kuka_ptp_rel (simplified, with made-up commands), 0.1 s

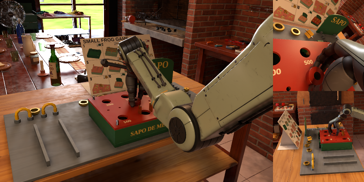R joints -11 31 81 -25 -84 39, 757 55 111, 0 -1 -100, 85 -53 0, 45, tips 19 23 148, 32 88 150, 8 87 150, -13 52 67. Torso joints 789. Base. Camera -85 308 522, 88 -27 -39, -28 -96 3

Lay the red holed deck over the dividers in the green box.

GRIP(55.1)
SET_thumb({thumb_x 0.5, thumb_y -4.4, thumb_z 0.7})
SET_index({index_x -0.5, index_y 3.8, index_z 0.1})
SET_middle({middle_x 0.0, middle_y 4.3, middle_z 0.0})
SET_ring({ring_x 0.0, ring_y -1.1, ring_z 3.0})
